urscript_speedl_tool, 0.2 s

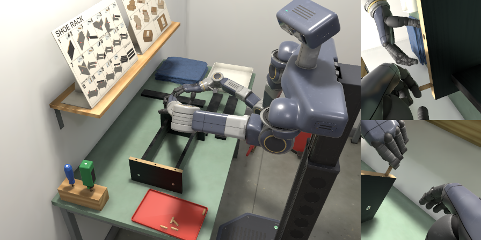R 4 979 1397, -55 81 -21, -81 -58 -9, 80, tips 15 -1 124, 21 94 125, 4 95 125, -13 95 122, -28 96 107. L -88 933 1277, -73 51 46, -55 -4 -84, 6, tips 18 -31 107, 18 -62 108, 7 -43 74, -10 -40 66, -21 -39 60. Base. Camera 1093, 0 62 79, 100 0 0

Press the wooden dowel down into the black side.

speedl(in_tool([0.000, 0.000, 0.000, 0.00, 0.00, 0.00]), a=5) # right
rq_move(41) # right
set_thumb([0.000, 0.000, 0.000]) # right
set_index([0.000, 0.000, 0.000]) # right
set_middle([0.000, 0.000, 0.000]) # right
set_ring([0.000, 0.000, 0.000]) # right
set_little([0.000, 0.000, 0.000]) # right
speedl(in_tool([0.024, -0.002, 0.014, 0.00, 0.00, 0.00]), a=5) # left
rq_move(237) # left
set_thumb([0.000, 0.000, 0.000]) # left
set_index([0.000, 0.000, 0.000]) # left
set_middle([0.000, 0.000, 0.000]) # left
set_ring([0.000, 0.000, 0.000]) # left
set_little([0.000, 0.000, 0.000]) # left
set_base([0.000, 0.000, 0.00])
